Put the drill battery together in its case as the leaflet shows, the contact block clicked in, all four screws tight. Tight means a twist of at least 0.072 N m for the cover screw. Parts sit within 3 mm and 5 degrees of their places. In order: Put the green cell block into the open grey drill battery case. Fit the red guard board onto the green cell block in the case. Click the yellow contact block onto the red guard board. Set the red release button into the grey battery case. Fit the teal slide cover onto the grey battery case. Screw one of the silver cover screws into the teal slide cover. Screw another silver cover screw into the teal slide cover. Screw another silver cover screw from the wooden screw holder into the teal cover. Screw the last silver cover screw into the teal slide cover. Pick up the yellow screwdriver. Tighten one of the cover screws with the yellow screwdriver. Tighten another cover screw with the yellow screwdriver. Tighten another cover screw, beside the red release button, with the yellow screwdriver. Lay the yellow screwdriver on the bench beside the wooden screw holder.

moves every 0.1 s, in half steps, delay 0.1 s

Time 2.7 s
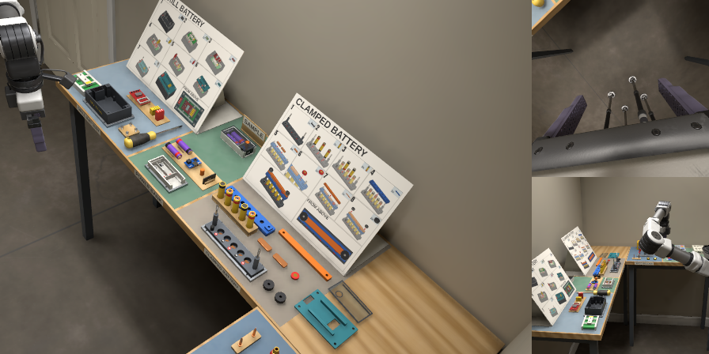C543 R404708485505600500534498406110e356676560

R492508475479520505500e486506512
R490508468472524505500e483506513
R490504461468526502500e477508516
R489498457463528499500e474510519
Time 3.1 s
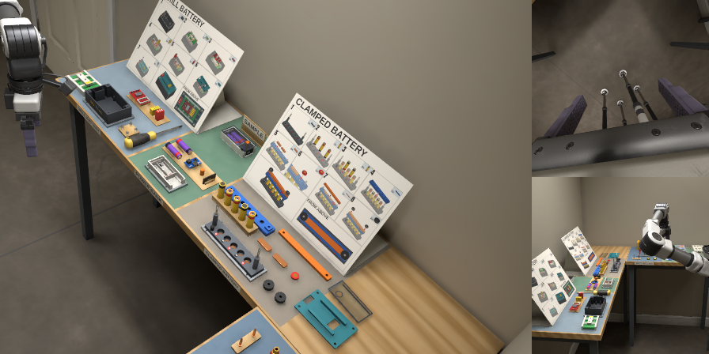C543 R402709478500598479517479404110e352677562

R491490455456530497500e472512519
R494482452451528492500e467514523
R500472451447526487500e464512521
R507460453443522479500e460514522
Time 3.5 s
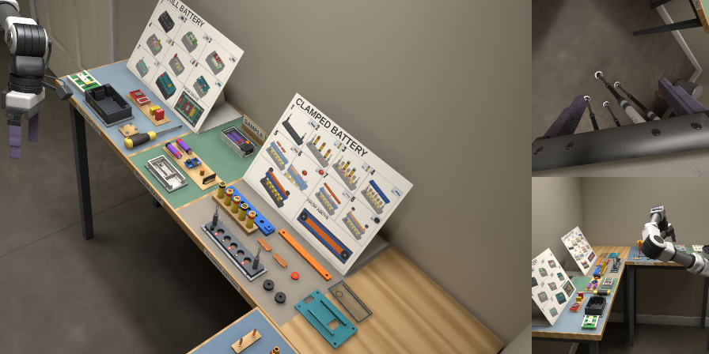C543 R400707469497587451497451413110e346679567

R514448459440518474500e458516523
R525436469438510466500e454518522
R539426482440500459500e453518520
R552420501443490455500e450520521
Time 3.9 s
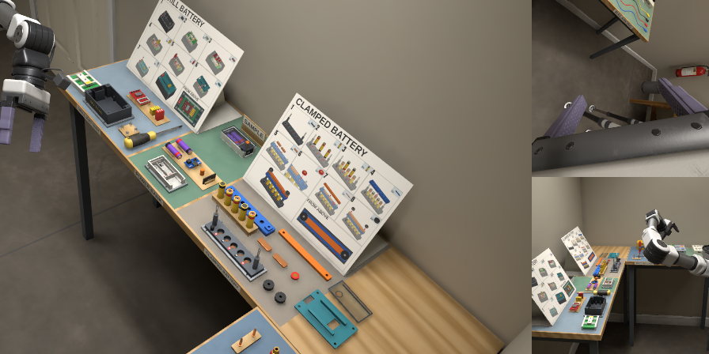C543 R405694461506557418475421444110e336682571

R564418523447480452500e445518520
R574418547452468448500e444518516
R581424574460456448500e442520515
R585436600469444452500e439522513
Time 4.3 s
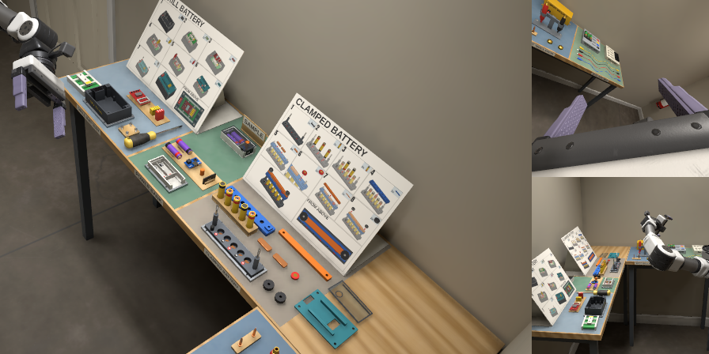C543 R419677467536516408452418467110e324686575

R586450627479434458500e441522511
R579470649489428466500e440522509
R567494667500424475500
R551518679509422485500e439520503
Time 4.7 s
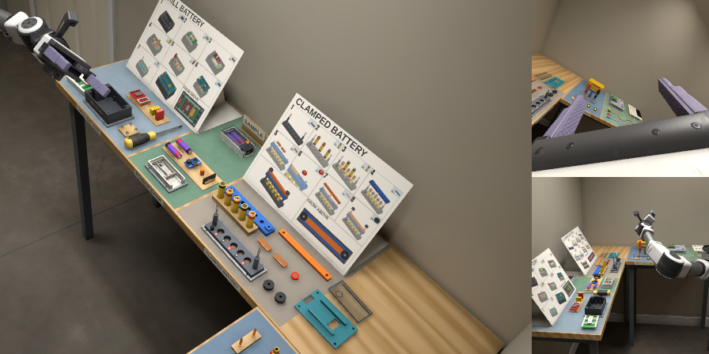C543 R438668501581488442452430448110e311690577

R534538683514422499500e442518500
R513562682519424512500e444518498
R493580675524428521500e445514495
R473592664524436531500e447516495
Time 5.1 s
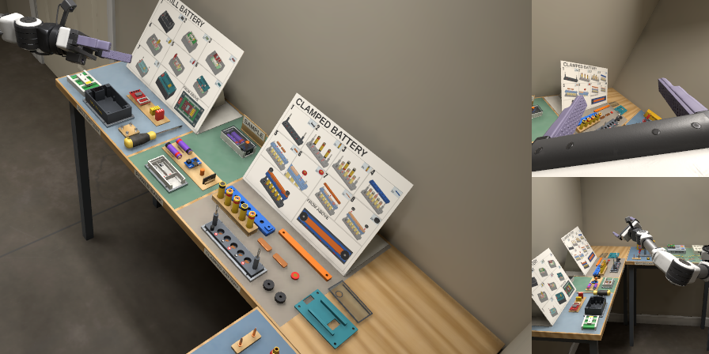C543 R442681540600498493493438422110e299694576

R455600648524444539500e451512492
R440606631524452546500e452512491
R429604611520462548500e456514490
R422600590517470549500e462512489
